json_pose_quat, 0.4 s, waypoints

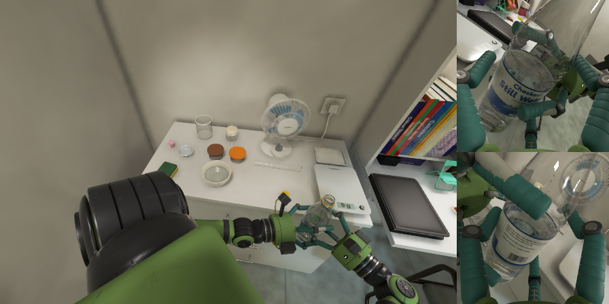R 464 153 112, 0 100 0, 50 0 86, 85. L 458 121 116, 87 -50 0, -25 -43 87, 101. Camera 97 67 663, 40 58 -71, 82 -57 0
{"right": {"position": [0.464, 0.153, 0.112], "rotation": [0.183, -0.186, -0.683, -0.683], "gripper": 0.085}, "left": {"position": [0.458, 0.121, 0.116], "rotation": [0.500, 0.681, 0.184, 0.502], "gripper": 0.101}}

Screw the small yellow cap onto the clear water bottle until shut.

{"right": {"position": [0.465, 0.154, 0.114], "rotation": [0.184, -0.186, -0.682, -0.683], "gripper": 0.081}, "left": {"position": [0.443, 0.130, 0.118], "rotation": [0.499, 0.682, 0.184, 0.501], "gripper": 0.102}}
